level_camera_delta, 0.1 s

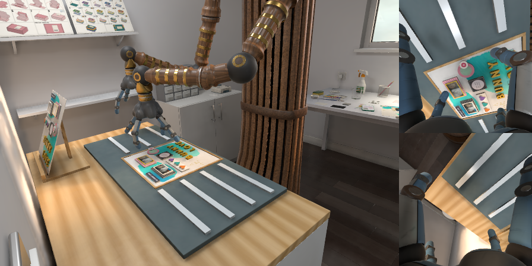R -374 350 1355, 0 100 0, -79 0 -61, 195, tips 0 -110 179, 146 0 158, 0 109 178, -146 0 158. L -246 424 1055, 0 100 -1, 49 1 87, 150, tips 0 88 179, 146 0 157, 0 -82 179, -146 0 158. Base. Camera 505, -2 36 93, 100 6 0

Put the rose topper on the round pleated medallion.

R500500500t500500500i499500500r500500500 L498501503501496500483t500492500i500500500m500512500r500500500 B500500500
